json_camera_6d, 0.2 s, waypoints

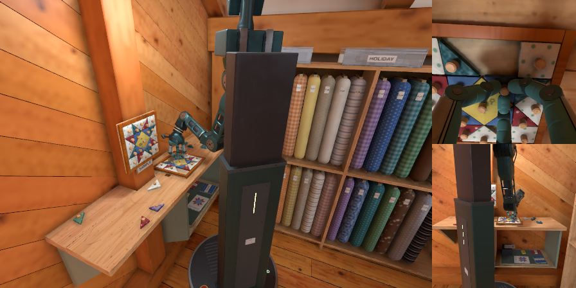R -233 76 1257, -1 91 42, 77 -26 58, 12, tips 0 -14 151, 13 8 151, -12 7 151. Base. Camera 635, 1 -91 -42
{"arm": {"position": [-0.233, 0.076, 1.257], "rotation": [-0.635, -0.335, 0.696, 0.772, -0.262, 0.579], "gripper": 0.012, "thumb": [0.000, -0.014, 0.151], "index": [0.013, 0.008, 0.151], "middle": [-0.012, 0.007, 0.151]}, "base": [0.000, 0.000, 0.000]}

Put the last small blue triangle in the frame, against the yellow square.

{"arm": {"position": [-0.233, 0.071, 1.254], "rotation": [-0.638, -0.334, 0.694, 0.770, -0.263, 0.582], "gripper": 0.019, "thumb": [0.000, -0.020, 0.151], "index": [0.018, 0.011, 0.151], "middle": [-0.018, 0.010, 0.151]}, "base": [0.000, 0.000, 0.000]}
